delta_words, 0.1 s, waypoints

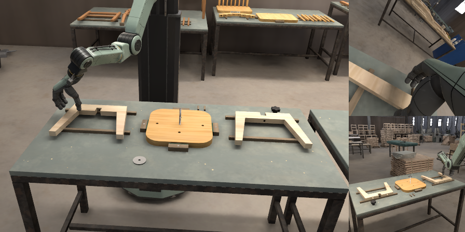R -452 683 1299, 13 99 8, -94 10 33, 73, tips 19 10 149, 27 102 150, 5 102 150, -16 103 145. Base. Camera 753, 1 49 87, 100 -2 0

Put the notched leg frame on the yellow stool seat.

R down 5 near 1 tipaway 0 close 5t500503500i500496500m500496500r500496500
